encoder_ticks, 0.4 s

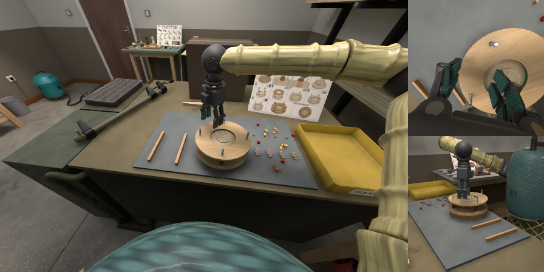R joints 115 27 82 111 -68 -86 -57, 616 41 162, 0 1 -100, -67 -74 -1, 65. Torso joints 464. Camera 132 11 517, 72 10 -69, 13 -99 0
3360,2359,2982,3306,1276,1072,1401,65,464

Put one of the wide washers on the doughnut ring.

3392,2448,3031,3329,1319,997,1222,55,463
